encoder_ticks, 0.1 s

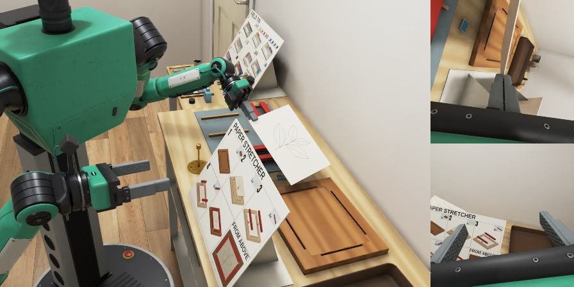R joints 28 28 -3 126 -94 65 -38, 533 -135 438, 41 91 -7, 88 -37 31, 110. L joints -38 15 57 137 -100 67 53, 323 478 202, 84 -21 -50, 49 -12 87, 0. Torso joints 703. Base. Camera 1054 -566 968, -54 63 -56, 75 66 2
2362,2365,2010,3486,979,2785,1617,110,1615,2220,2698,3606,907,2810,2656,0,703,0,0,2048

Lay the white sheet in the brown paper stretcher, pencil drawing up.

2362,2365,2010,3486,980,2785,1616,110,1689,2286,2597,3602,812,2812,2742,0,703,0,0,2048
